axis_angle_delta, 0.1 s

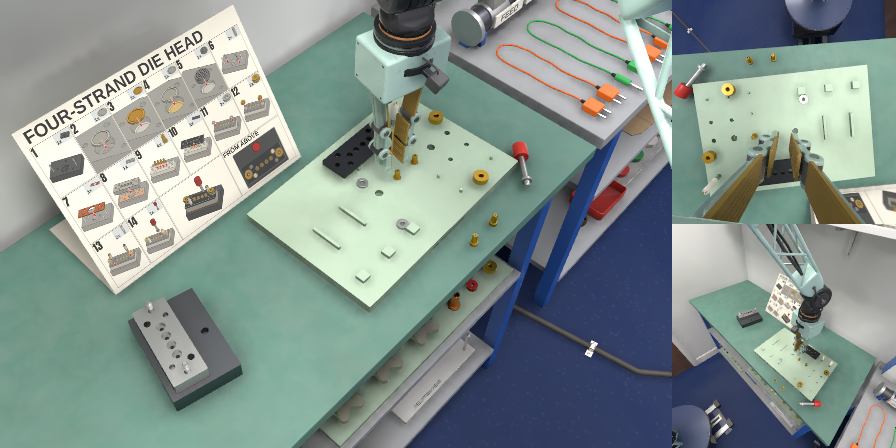R 831 -329 101, -1 2 -100, 22 98 2, 22. Camera 294 377 1041, 42 -44 -79, -72 -69 0

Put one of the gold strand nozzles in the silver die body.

position: 0.0 -1.9 -1.3; rotation: -0.98 -0.22 -0.01 1.0
